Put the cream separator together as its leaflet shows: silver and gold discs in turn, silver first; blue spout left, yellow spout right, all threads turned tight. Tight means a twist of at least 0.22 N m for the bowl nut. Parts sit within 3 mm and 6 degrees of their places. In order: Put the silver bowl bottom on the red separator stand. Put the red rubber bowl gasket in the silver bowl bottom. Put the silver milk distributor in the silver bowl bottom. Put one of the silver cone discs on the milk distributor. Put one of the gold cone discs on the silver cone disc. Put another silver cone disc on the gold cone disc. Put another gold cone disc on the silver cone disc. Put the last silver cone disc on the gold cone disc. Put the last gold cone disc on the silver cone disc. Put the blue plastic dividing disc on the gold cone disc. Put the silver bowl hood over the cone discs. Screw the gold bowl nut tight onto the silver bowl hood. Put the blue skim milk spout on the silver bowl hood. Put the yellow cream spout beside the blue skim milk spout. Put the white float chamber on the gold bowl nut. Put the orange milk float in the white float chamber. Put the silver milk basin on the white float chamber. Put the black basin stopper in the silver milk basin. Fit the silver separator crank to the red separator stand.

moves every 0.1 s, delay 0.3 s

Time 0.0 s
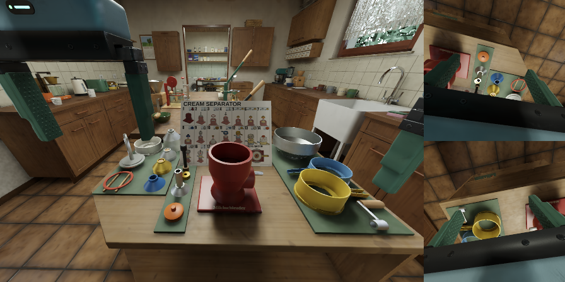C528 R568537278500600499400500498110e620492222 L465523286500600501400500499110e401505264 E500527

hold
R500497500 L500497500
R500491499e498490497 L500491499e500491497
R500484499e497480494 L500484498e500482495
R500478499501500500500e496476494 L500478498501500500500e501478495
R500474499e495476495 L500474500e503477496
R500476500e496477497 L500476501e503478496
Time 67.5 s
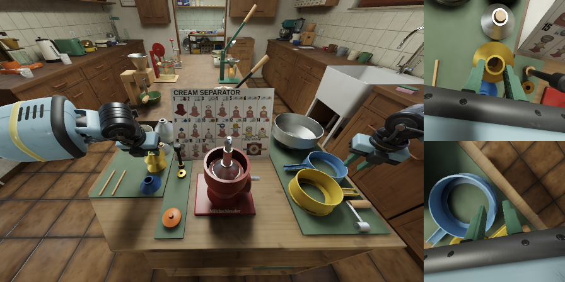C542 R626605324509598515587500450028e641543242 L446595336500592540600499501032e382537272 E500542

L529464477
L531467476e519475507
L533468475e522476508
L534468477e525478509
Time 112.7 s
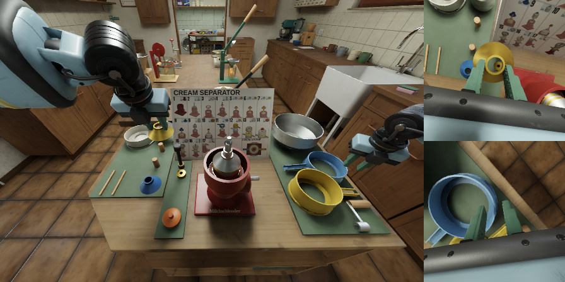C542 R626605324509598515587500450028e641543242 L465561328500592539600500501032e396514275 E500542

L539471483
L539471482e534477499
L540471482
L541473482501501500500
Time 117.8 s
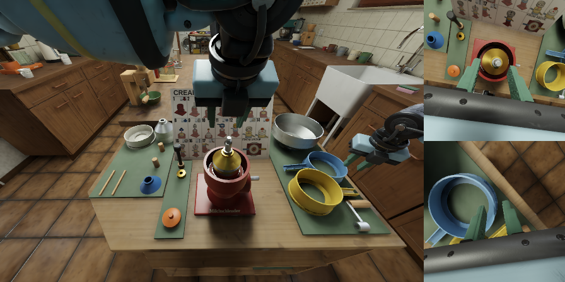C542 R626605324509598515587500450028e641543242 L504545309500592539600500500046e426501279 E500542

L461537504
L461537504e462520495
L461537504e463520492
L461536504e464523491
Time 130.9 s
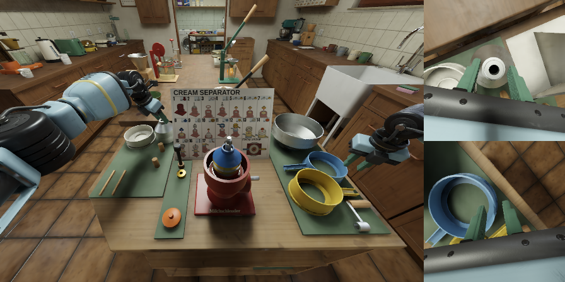C542 R626605324509598515587500450028e641543242 L442595386523591533582500443047e418546292 E500542

L499500500500500500500
hold
hold
hold
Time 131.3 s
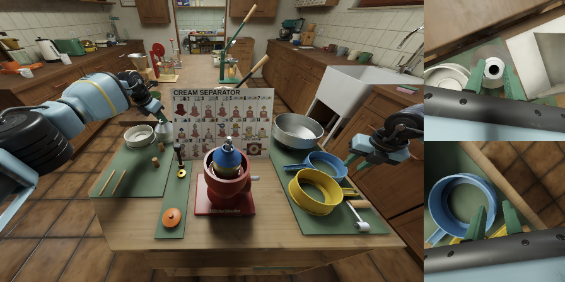C542 R626605324509598515587500450028e641543242 L443595386523591534582500443031e417546291 E500542

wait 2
Le501505501
L500496500
L500484499
L499469497500498500500
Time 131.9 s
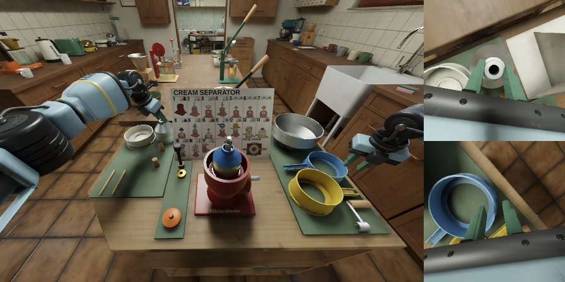C542 R626605324509598515587500450028e641543242 L442595386523591534582500443031e418547291 E500542

L498457492500496500500
L495454485500495500500
L492455477500495500500
L491460470500495500500
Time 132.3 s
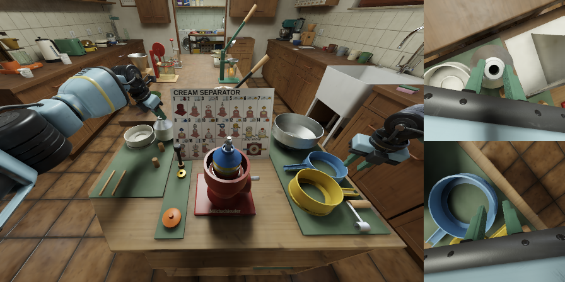C542 R626605324509598515587500450028e641543242 L442586385522591534584500445031e414542290 E500542

L492466463500495499500
L496470459499495499500
L505471460499495500500
L516470462499494500500
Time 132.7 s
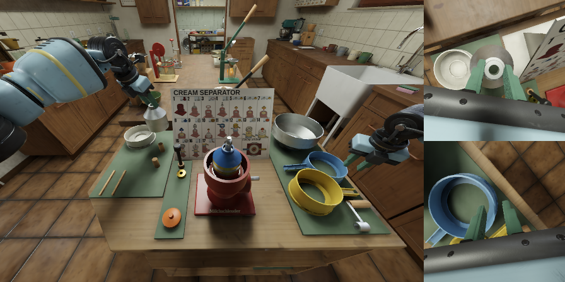C542 R626605324509598515587500450028e641543242 L439567374519591536588501452031e398534283 E500542

L524471465499494500500
L529471468500495500500
L532472470500495500500
L534472471500495500500
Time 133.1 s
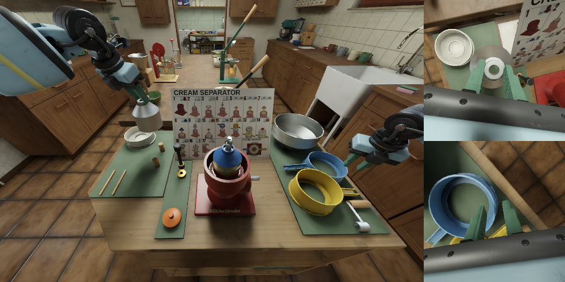C542 R626605324509598515587500450028e641543242 L443555357516591537592500460031e391528277 E500542

L536473473500495500500e516476501
L537474474500494500500e520475502
L538474475500494500500e524476503
L539474477500495500500e526478503
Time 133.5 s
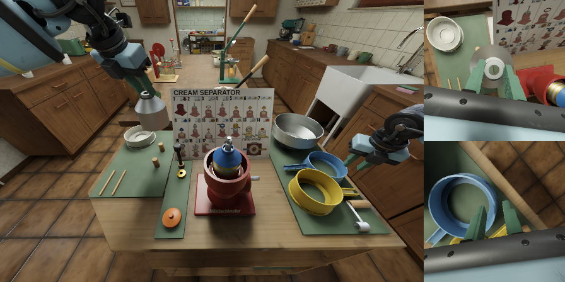C542 R626605324509598515587500450028e641543242 L457542343513591539594500467031e395519277 E500542

L539475477500495500500e529477502
L539475477500495500500
L539475477500495500500
L539475477500494500500
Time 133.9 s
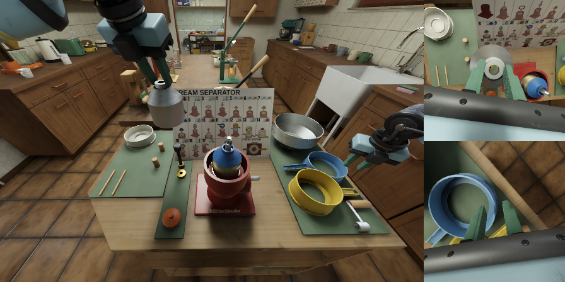C542 R626605324509598515587500450028e641543242 L474531333510591540597500475031e407509278 E500542

L539476477500494500500
L540481477500495500500
L541490476500495500500
L537505478501495500500
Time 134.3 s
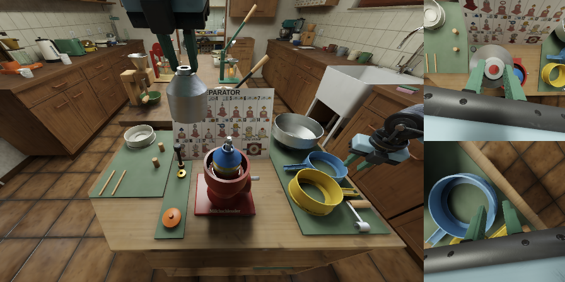C542 R626605324509598515587500450028e641543242 L491520323506591540599500484031e423499277 E500542

L528525483501495499500
L518540490500495499500
L507546496500495500500
L502544498500495500500
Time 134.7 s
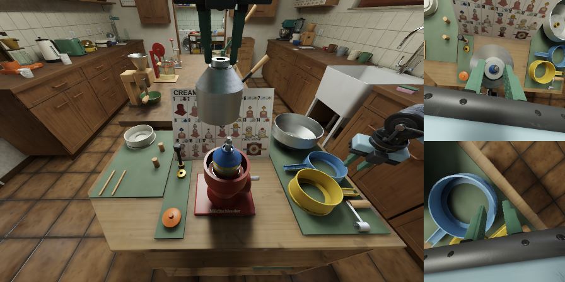C542 R626605324509598515587500450028e641543242 L508519313503591541600500492031e435496277 E500542

L500535499500496500500
L500528499
L499526499
L499524500
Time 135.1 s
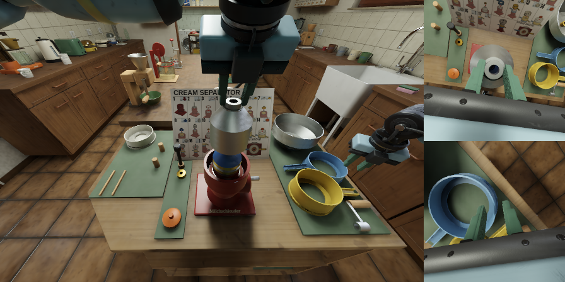C542 R626605324509598515587500450028e641543242 L511539311501591541600500499031e436502281 E500542

L500521500
L500517500
L500513500
L500508500
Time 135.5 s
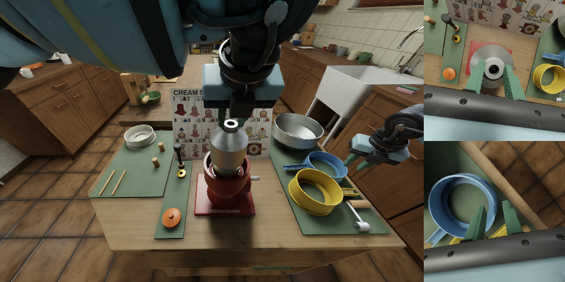C542 R626605324509598515587500450028e641543242 L511550311500591541600500500031e435507283 E500542

hold
hold
hold
L500504499
